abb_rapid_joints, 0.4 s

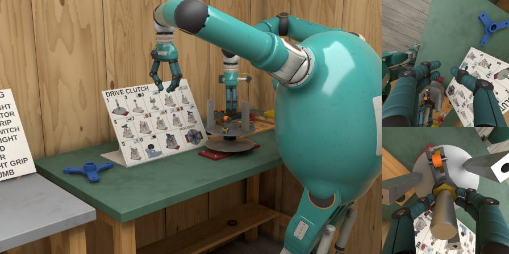R joints 109 38 -91 103 101 -74 -48, 400 -8 179, 0 -1 -100, -68 73 -1, 38, tips 0 -29 145, 12 27 146, -12 26 146. L joints 128 92 -109 109 -66 86 50, 402 349 314, 1 -1 -100, 97 24 1, 19, tips 0 19 145, 12 -17 147, -12 -17 147. Torso joints 480. Base. Camera -709 1471 604, 64 -72 -26, -75 -66 -1
T_ROB_R: MoveAbsJ [108.9,38.2,-91.2,103.0,101.4,-73.7,-48.5], vmax, fine, tool0;
T_ROB_R: g_MoveTo 38.1;
T_ROB_R: Set_thumb [0.0,-28.6,145.5];
T_ROB_R: Set_index [11.5,26.7,146.0];
T_ROB_R: Set_middle [-11.5,26.5,146.2];
T_ROB_L: MoveAbsJ [128.1,92.1,-109.3,109.2,-66.2,85.7,50.3], vmax, fine, tool0;
T_ROB_L: g_MoveTo 18.8;
T_ROB_L: Set_thumb [0.0,18.5,145.0];
T_ROB_L: Set_index [11.5,-17.2,146.6];
T_ROB_L: Set_middle [-11.5,-17.4,146.6];
Set_torso [479.9];
Set_base [0.0,0.0,0.0];

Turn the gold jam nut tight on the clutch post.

T_ROB_R: MoveAbsJ [112.0,38.0,-95.1,103.3,103.9,-70.3,1.8], vmax, fine, tool0;
T_ROB_R: g_MoveTo 23.1;
T_ROB_R: Set_thumb [0.0,-12.6,140.9];
T_ROB_R: Set_index [11.5,17.9,144.1];
T_ROB_R: Set_middle [-11.5,16.6,144.2];
T_ROB_L: MoveAbsJ [128.1,92.2,-109.3,109.3,-66.2,85.7,50.3], vmax, fine, tool0;
T_ROB_L: g_MoveTo 19.0;
T_ROB_L: Set_thumb [0.0,18.6,145.0];
T_ROB_L: Set_index [11.5,-17.3,146.6];
T_ROB_L: Set_middle [-11.5,-17.8,146.7];
Set_base [-0.1,0.1,0.0];
